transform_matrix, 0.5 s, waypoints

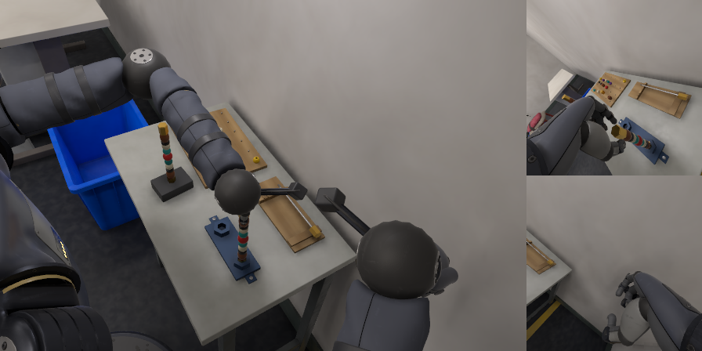R 478 -391 385, 0 0 -100, 100 0 0, 21, tips 16 22 106, 17 73 107, 6 44 74, -10 40 66, -22 39 59. L 460 -64 225, 3 2 -100, -56 -83 -3, 18, tips 15 -24 125, 15 -71 125, 6 -43 74, -10 -40 66, -22 -39 59. Base. Camera 143 -465 895, 45 50 -74, 78 -62 6
right matrix: 0.000 1.000 0.001 0.478 1.000 0.000 0.003 -0.391 0.003 0.001 -1.000 0.385; gripper: 0.021; thumb: 0.016 0.022 0.106; index: 0.017 0.073 0.107; middle: 0.006 0.044 0.074; ring: -0.010 0.040 0.066; little: -0.022 0.039 0.059
left matrix: 0.828 -0.561 0.026 0.460 -0.561 -0.828 0.015 -0.064 0.013 -0.027 -1.000 0.225; gripper: 0.018; thumb: 0.015 -0.024 0.125; index: 0.015 -0.071 0.125; middle: 0.006 -0.043 0.074; ring: -0.010 -0.040 0.066; little: -0.022 -0.039 0.059
base: 0.000 0.000 0.000

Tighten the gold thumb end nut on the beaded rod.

right thumb: 0.016 0.023 0.106; middle: 0.006 0.044 0.073; ring: -0.010 0.040 0.065; little: -0.021 0.039 0.059
left matrix: 0.740 -0.672 0.028 0.461 -0.672 -0.740 0.012 -0.065 0.013 -0.028 -1.000 0.224; gripper: 0.005; thumb: 0.015 -0.033 0.125; index: 0.015 -0.062 0.126; ring: -0.010 -0.040 0.065; little: -0.021 -0.039 0.059
